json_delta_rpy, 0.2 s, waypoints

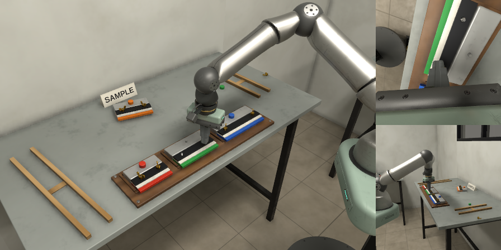R 568 -25 63, 0 0 -100, 96 -28 0, 0. Camera 481 813 768, 13 -78 -61, -99 -17 0

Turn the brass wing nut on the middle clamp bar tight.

{"arm": {"position": {"x": 21.6, "y": -10.9, "z": -0.1}, "rotation": {"roll": 0.1, "pitch": -0.2, "yaw": 0.1}}}
